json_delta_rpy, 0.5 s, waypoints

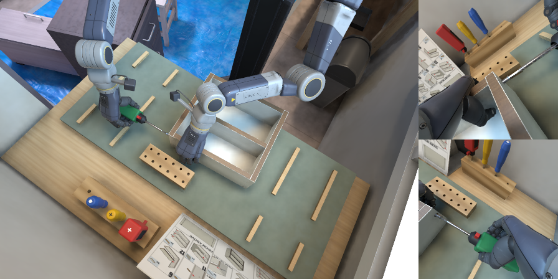R 590 -178 118, -40 21 -89, 91 4 -40, 36, tips 14 19 125, 20 69 125, 2 69 125, -13 69 122, -28 66 109. L 592 32 64, -4 1 -100, -100 0 4, 10, tips 15 -30 124, 22 -55 125, 4 -55 125, -13 -55 121, -28 -54 109. Base. Camera 798 170 840, -34 -12 -93, -49 87 7

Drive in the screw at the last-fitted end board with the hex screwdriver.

{"right": {"position": {"x": -0.1, "y": 6.7, "z": 1.9}, "rotation": {"roll": 0.4, "pitch": 1.4, "yaw": 0.0}, "grip": 0.21, "thumb": {"thumb_x": 7.6, "thumb_y": 52.0, "thumb_z": -25.0}, "index": {"index_x": 0.3, "index_y": -25.3, "index_z": -8.7}, "middle": {"middle_x": 1.2, "middle_y": -14.0, "middle_z": -5.0}, "ring": {"ring_x": 0.6, "ring_y": -5.0, "ring_z": -1.0}, "little": {"little_x": 0.9, "little_y": -2.9, "little_z": -0.5}}, "left": {"position": {"x": -1.7, "y": -2.3, "z": -3.5}, "rotation": {"roll": -0.3, "pitch": 0.8, "yaw": 0.3}, "grip": 0.00, "thumb": {"thumb_x": 4.5, "thumb_y": -31.1, "thumb_z": -12.7}, "index": {"index_x": -2.3, "index_y": 17.9, "index_z": -8.1}, "middle": {"middle_x": 0.3, "middle_y": 8.5, "middle_z": -4.1}, "ring": {"ring_x": -0.1, "ring_y": 2.7, "ring_z": -1.1}, "little": {"little_x": 2.1, "little_y": 2.4, "little_z": -0.8}}, "base": {"forward": -0.6, "left": 0.0, "turn_left": 0.0}}
